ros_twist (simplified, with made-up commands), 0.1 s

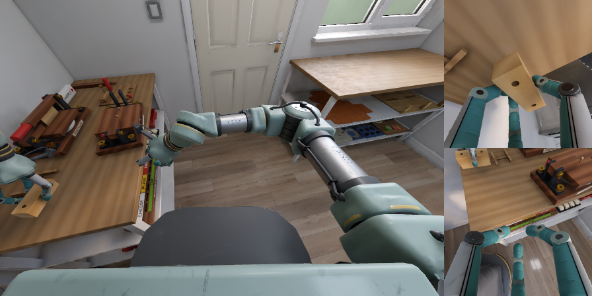R 401 240 137, 12 71 -69, 79 -49 -37, 32, tips 0 -24 147, 21 12 146, -20 12 147. L 288 586 98, -33 5 -94, 11 -99 -9, 27, tips 0 34 147, 8 -13 141, -6 -13 141. Base. Camera 102 -2 551, 64 -1 -77, -1 -100 0

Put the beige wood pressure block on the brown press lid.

right_twist: {linear: {x: 0.001, y: 0.004, z: -0.002}, angular: {x: 0.00, y: 0.00, z: 0.00}}
right_gripper: {position: 0.031}
right_thumb: {thumb_x: 0.000, thumb_y: 0.000, thumb_z: 0.000}
right_index: {index_x: 0.000, index_y: 0.000, index_z: 0.000}
right_middle: {middle_x: 0.000, middle_y: 0.000, middle_z: 0.000}
left_twist: {linear: {x: 0.001, y: 0.004, z: -0.003}, angular: {x: 0.00, y: 0.00, z: 0.00}}
left_gripper: {position: 0.011}
left_thumb: {thumb_x: 0.000, thumb_y: 0.000, thumb_z: 0.000}
left_index: {index_x: 0.000, index_y: 0.000, index_z: 0.000}
left_middle: {middle_x: 0.000, middle_y: 0.000, middle_z: 0.000}
cmd_vel: {linear: {x: 0.028, y: -0.190}, angular: {z: 0.07}}
